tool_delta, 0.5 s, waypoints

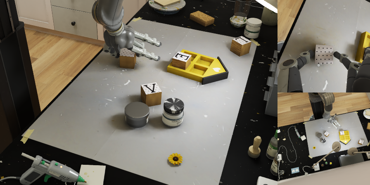R -33 727 1197, 21 85 48, 98 -16 -16, 65, tips 0 -45 176, 30 124 157, 0 43 178, -30 121 160. Base. Camera 782, 1 61 79, 100 -2 0

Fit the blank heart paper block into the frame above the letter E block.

R500500500500500500475t500506500i500499500m500492500r500505496 B500500500
